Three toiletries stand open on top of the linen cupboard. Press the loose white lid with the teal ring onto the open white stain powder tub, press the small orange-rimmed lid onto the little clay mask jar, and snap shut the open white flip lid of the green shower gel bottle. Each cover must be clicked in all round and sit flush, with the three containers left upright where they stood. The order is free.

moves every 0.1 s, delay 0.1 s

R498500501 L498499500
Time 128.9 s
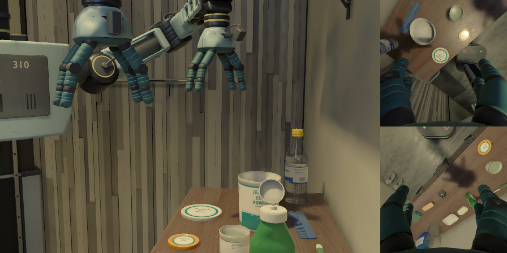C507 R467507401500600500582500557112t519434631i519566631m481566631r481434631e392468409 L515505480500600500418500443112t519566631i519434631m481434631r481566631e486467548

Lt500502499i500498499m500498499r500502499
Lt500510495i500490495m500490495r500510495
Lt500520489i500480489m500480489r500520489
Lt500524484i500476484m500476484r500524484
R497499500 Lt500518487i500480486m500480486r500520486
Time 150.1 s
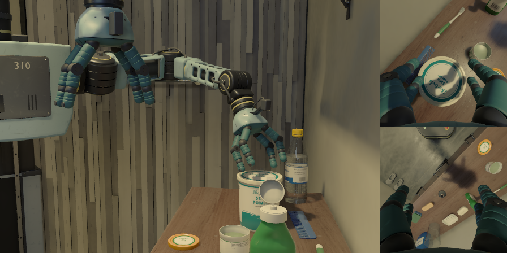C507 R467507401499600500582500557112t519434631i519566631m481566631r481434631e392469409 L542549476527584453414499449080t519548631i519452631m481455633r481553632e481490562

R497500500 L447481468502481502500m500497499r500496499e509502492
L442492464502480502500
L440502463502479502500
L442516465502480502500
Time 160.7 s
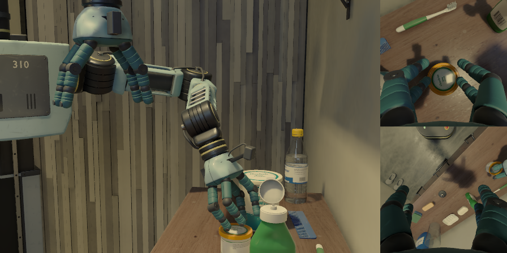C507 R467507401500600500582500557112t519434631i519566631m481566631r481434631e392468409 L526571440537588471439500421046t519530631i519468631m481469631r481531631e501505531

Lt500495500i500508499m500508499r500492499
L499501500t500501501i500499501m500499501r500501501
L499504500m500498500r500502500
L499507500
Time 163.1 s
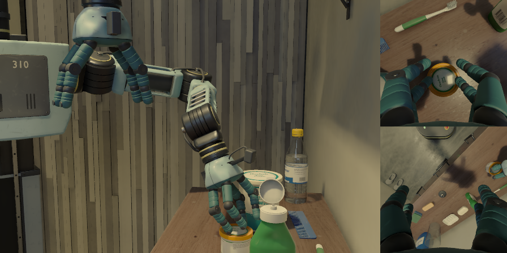C507 R467507401500600500582500557112t519434631i519566631m481566631r481434631e392469409 L526572440537588471439500421041t519528631i519471631m481472632r481529632e502506530

L500491499499500499500t500510499i500490500m500489499r500514499
L500480497499501499500t500510500m500486499r500515499
L502467492497502497500m500489499r500509499
L504458486495503495500t500503500m500496499r500500499
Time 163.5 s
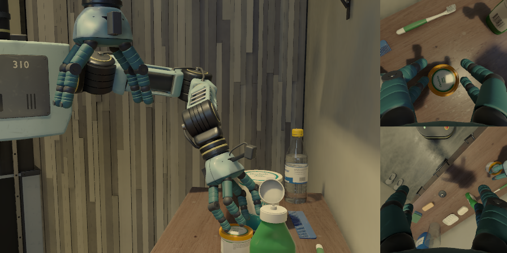C507 R467507401500600500582500557112t519434631i519566631m481566631r481434631e392468409 L527569439538588470438500421057t519537631i519464631m481463632r481541632e502506531

L508452479493505493500
L511448472491506492500m500501500
L513447468490507490500r500498500
L514446466489508489500
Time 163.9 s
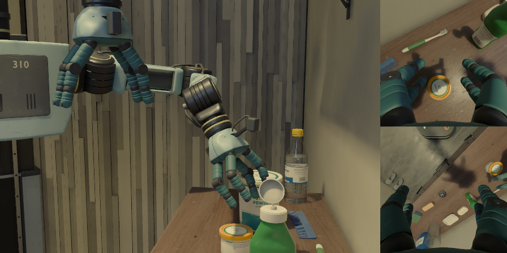C507 R467507401500600500582500557112t519434631i519566631m481566631r481434631e392468409 L530554433542582462434499425061t519539631i519462631m481461631r481540631e502504530

L514447465489508489500
L514447463488508489500
L515451462488508488500
L515455461488509488500
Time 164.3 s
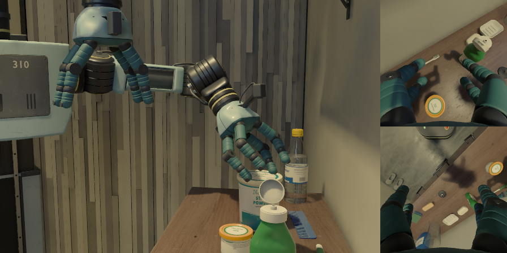C507 R467507401500600500582500557112t519434631i519566631m481566631r481434631e392468409 L535537421547572449428498431061t519539631i519462631m481461631r481539631e503503526

L514466463488509488500
L513477467489508489500e502501485
L509487475492506492500
L505494486495503495500
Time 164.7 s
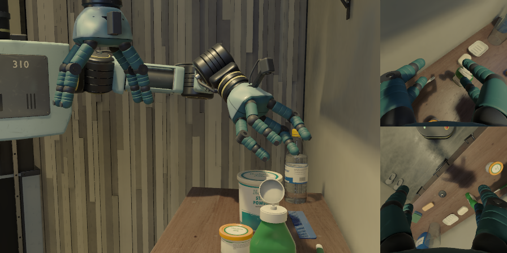C507 R467507401500600500582500557112t519434631i519566631m481566631r481434631e392468409 L539527410549561438422499437061t519539631i519461631m481461631r481539631e504503520

hold
hold
hold
L498501501
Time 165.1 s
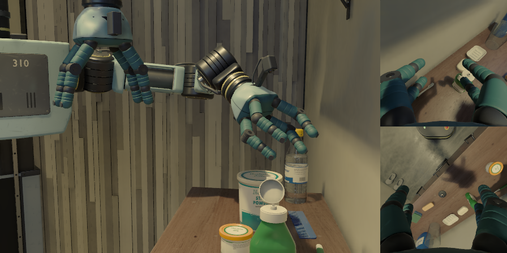C507 R467507401500600500582500557112t519434631i519566631m481566631r481434631e392468408 L541526406550556434420500439061t519539631i519461631m481461631r481539631e504503518

L498510502
L498519503
L498526503
L498527503
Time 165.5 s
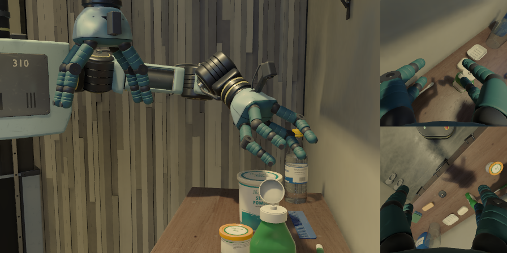C507 R467507401500600500582500557112t519434631i519566631m481566631r481434631e392468408 L541529407550556434420500439061t519539631i519461631m481461631r481539631e504504519

L498525503
L498521501
L498513496
L497505491
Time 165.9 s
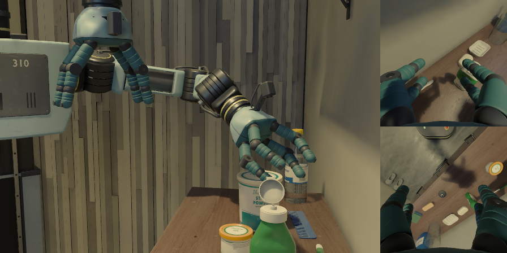C507 R467507401500600500582500557112t519434631i519566631m481566631r481434631e392468408 L541537407550556434420500439061t519539631i519461631m481461631r481539631e504506520

L497496489
L497491489
L497489489
L497489489
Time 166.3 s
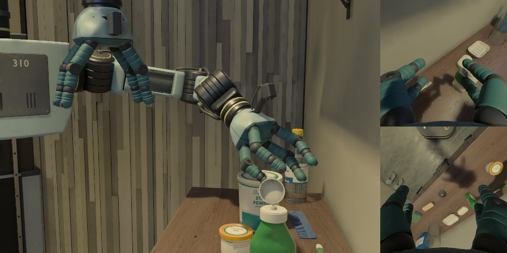C507 R467507401500600500582500557112t519434631i519566631m481566631r481434631e392468408 L541537404550556434420500439061t519539631i519461631m481461631r481539631e504507517

L497491488
L498493487
L497495486
L497497486
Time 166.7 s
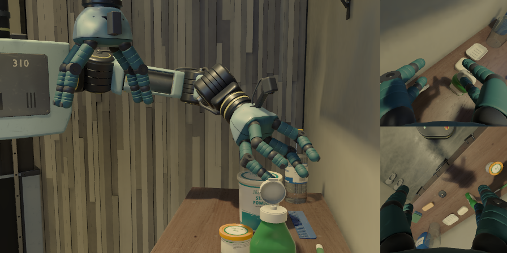C507 R467507401500600500582500557112t519434631i519566631m481566631r481434631e392468408 L540535400550556434420500439061t519539631i519461631m481461631r481539631e504507513

L497499486
L497501487
L497503488
L497505489
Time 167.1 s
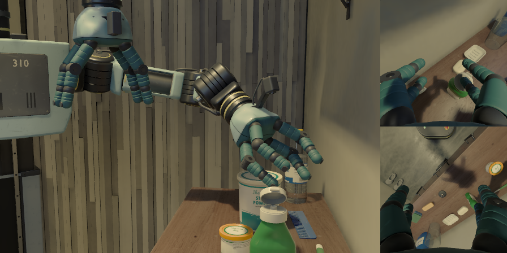C507 R467507401500600500582500557112t519434631i519566631m481566631r481434631e392468408 L540535396550556434420500439061t519539631i519461631m481461631r481539631e504508509

L497507489
L498508490
L498510493
L498510495
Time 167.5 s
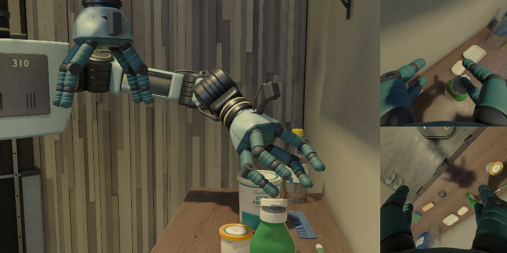C507 R467507401500600500582500557112t519434631i519566631m481566631r481434631e392468408 L539537392550556434421500439061t519539631i519461631m481461631r481539631e504509505

L498511498
L498511499
L499513500r500501500
L500514500
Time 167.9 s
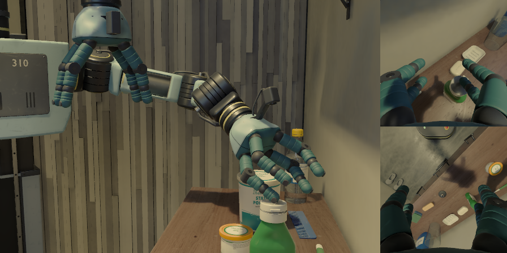C507 R467507401500600500582500557112t519434631i519566631m481566631r481434631e392468408 L539538391550555433420499439061t519539631i519461631m481461631r481537631e504510504

L500513500
R500501499 L500511500r500502501
L500504500
L500495500e502493497
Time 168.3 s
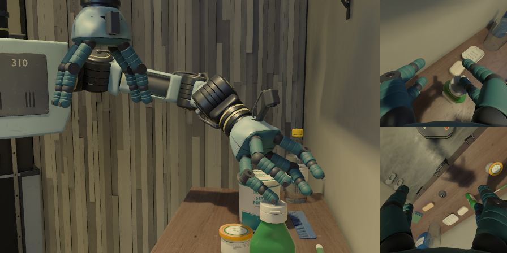C507 R466507401500600500582500557112t519434631i519566631m481566631r481434631e392468409 L539539391550554432421497439061t519539631i519461631m481461631r481538630e503511504

L499487500
L499481500r500502501
L498481501r500500501
L497487502r500499500
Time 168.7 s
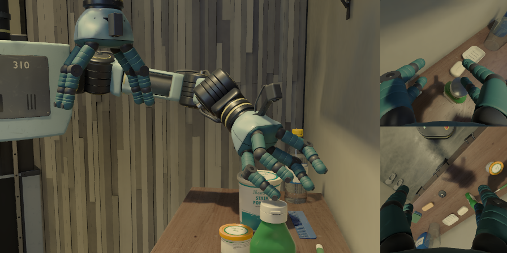C507 R467507401500600500582500557112t519434631i519566631m481566631r481434631e392469409 L540536391550556434421499439061t519539631i519461631m481461631r481540631e504509504

hold
hold
hold
hold
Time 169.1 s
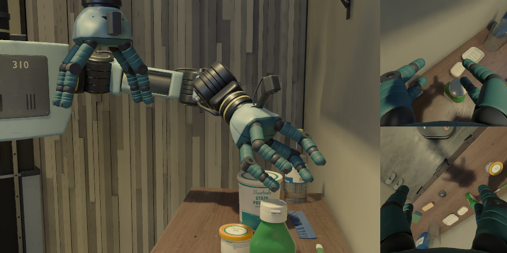C507 R467507401500600500582500557112t519434631i519566631m481566631r481434631e392468409 L539534391550556434420500439061t519539631i519461631m481461631r481539631e504508504

hold
hold
hold
hold
hold
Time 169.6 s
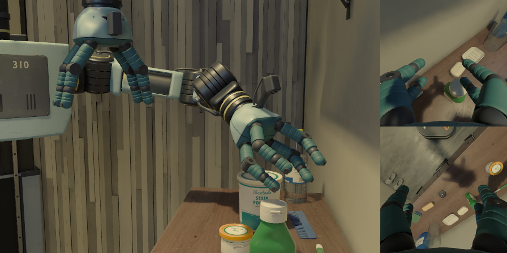C507 R467507401500600500582500557112t519434631i519566631m481566631r481434631e392468409 L539534391550556434420500439061t519539631i519461631m481461631r481539631e504507504

L494488505t500506500i500494500m500494500r500506500
L490475510t500518500i500482500m500482500r500518500
L485463516t500522500i500478500m500478500r500522500
L483459518
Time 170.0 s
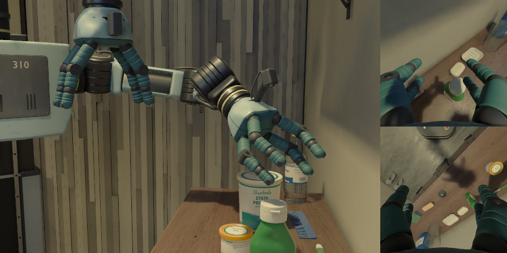C507 R467507401500600500582500557112t519434631i519566631m481566631r481434631e392468409 L538532392550556434421500439074t519546632i519456631m481455632r481545632e504507505

L484461517
L486467514
L490477509
L494488505
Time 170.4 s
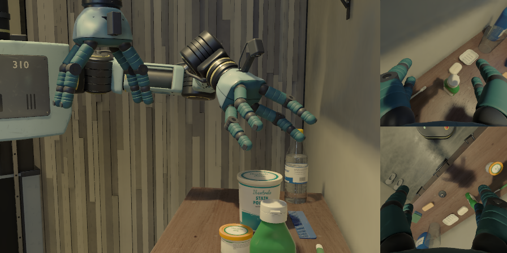C507 R467507401500600500582500557112t519434631i519566631m481566631r481434631e392468409 L533518398550555434420500439107t519562631i519439631m481439631r481561631e505503509

hold
hold
hold
hold
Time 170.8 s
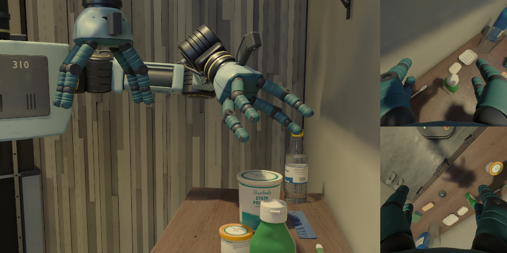C507 R467507401500600500582500557112t519434631i519566631m481566631r481434631e392469409 L533517399550556434420500439107t519562631i519439631m481439631r481561631e505502510

hold
hold
hold
hold
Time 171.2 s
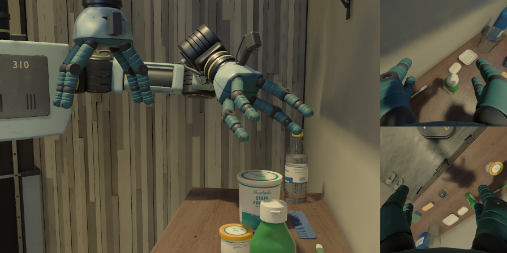C507 R467507401500600500582500557112t519434631i519566631m481566631r481434631e392468409 L533517399550556434420500439107t519562631i519439631m481439631r481561631e505502510

hold
hold
hold
hold
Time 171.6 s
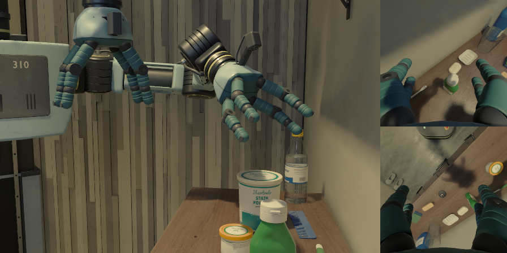C507 R467507401500600500582500557112t519434631i519566631m481566631r481434631e392468409 L533517399550556434420500439107t519562631i519439631m481439631r481561631e505502510

done
